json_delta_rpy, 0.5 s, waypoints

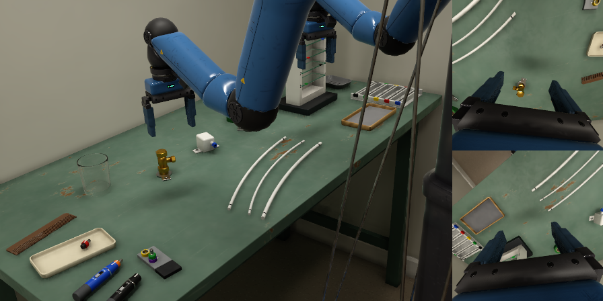R 604 -210 1087, 0 0 -100, 0 100 0, 94. L 502 301 1041, 0 0 -100, 0 100 0, 94. Base. Camera -602 703 1509, 81 -40 -42, -47 -88 -6

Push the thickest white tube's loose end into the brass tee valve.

{"right": {"position": {"x": -1.3, "y": 0.1, "z": 0.8}, "rotation": {"roll": 0.0, "pitch": -0.2, "yaw": 0.0}}, "left": {"position": {"x": -1.2, "y": 0.1, "z": 0.6}, "rotation": {"roll": 0.0, "pitch": -0.2, "yaw": 0.0}}, "base": {"forward": 10.3, "left": 1.5, "turn_left": 0.0}}
